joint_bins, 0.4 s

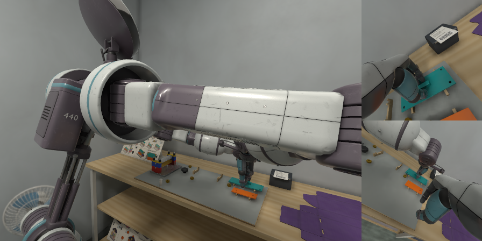R joints 108 87 -108 133 -132 50 -128, 528 -355 176, 0 0 -100, 99 16 0, 12, tips 21 36 153, 23 81 155, 9 54 93. L joints 85 -6 -86 58 30 -75 82, 814 -256 47, 0 0 -100, -99 -17 0, 24, tips 22 -36 153, 30 -80 154, 6 -81 154. Torso joints 511. Camera -242 -659 550, 73 67 -14, 68 -73 4

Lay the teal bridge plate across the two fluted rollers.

128 128 128 128 128 128 128 24 128 128 128 128 128 128 128 128 128 128 128 128 128 128 128 128 25 128 123 128 128 134 128 128 133 128 128
